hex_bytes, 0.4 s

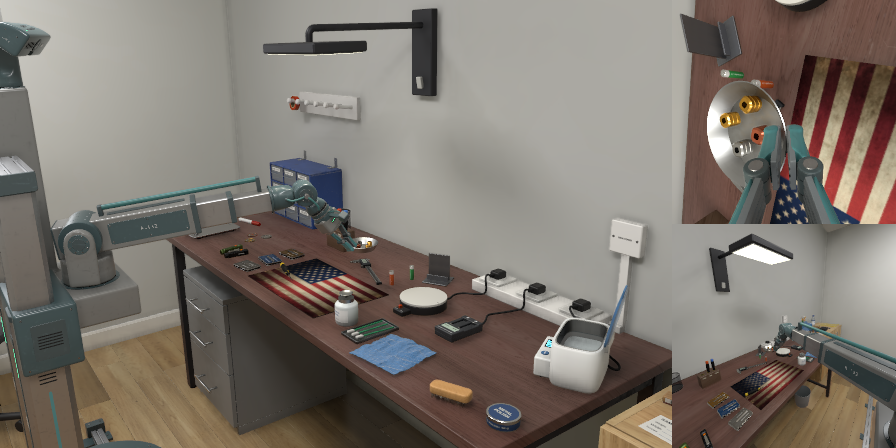R 23 627 1873, 59 80 15, -56 53 -64, 5. Base. Camera 786, -1 28 96, 100 3 0

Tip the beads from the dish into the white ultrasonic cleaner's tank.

C829698557A88C0917FFF800800800
